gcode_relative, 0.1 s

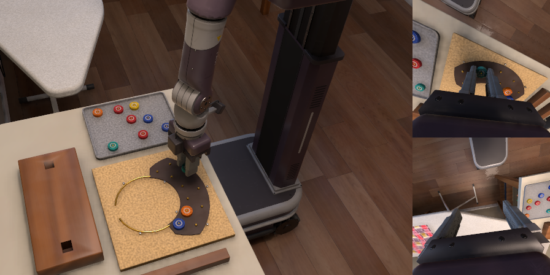R 318 -145 234, 0 0 -100, 0 100 0, 94. L 378 360 48, 1 0 -100, -25 97 0, 24. Base. Camera 639 991 924, -29 -60 -75, -93 36 7

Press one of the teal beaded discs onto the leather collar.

T2 G91 G1 X0.0 Y0.1 Z-4.0 A0.0 B0.0 C0.0 S0.3
